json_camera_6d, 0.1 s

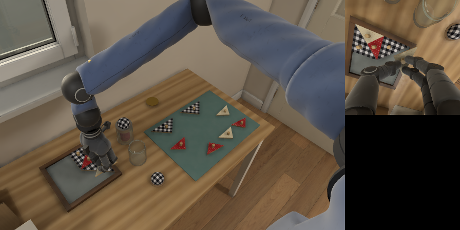R -265 180 947, -4 69 72, 88 37 -30, 3, tips 0 -14 176, 15 14 178, -15 9 177. Camera 1691, 6 -69 -72
{"arm": {"position": [-0.265, 0.180, 0.947], "rotation": [0.472, -0.622, 0.624, 0.881, 0.366, -0.300], "gripper": 0.003, "thumb": [0.000, -0.014, 0.176], "index": [0.015, 0.014, 0.178], "middle": [-0.015, 0.009, 0.177]}}

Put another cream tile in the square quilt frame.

{"arm": {"position": [-0.278, 0.210, 0.970], "rotation": [0.464, -0.621, 0.632, 0.885, 0.365, -0.291], "gripper": 0.000, "thumb": [0.000, -0.011, 0.175], "index": [0.015, 0.011, 0.176], "middle": [-0.015, 0.009, 0.177]}}
